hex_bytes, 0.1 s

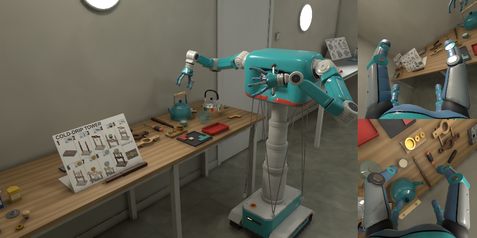R 9 566 2135, -33 92 -20, -80 -16 57, 101, tips 0 -57 123, 57 0 123, 0 57 123, -57 0 123. L 364 418 1587, -93 13 34, 35 1 94, 126, tips 0 73 123, 73 0 123, 0 -73 123, -73 0 123. Base. Camera 864, -2 36 93, 100 4 0

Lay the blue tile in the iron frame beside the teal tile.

7229097E481A7CF8C432C800800800800800800800800800800800800800800800800800800000800800800800800800800800800800800800800800800
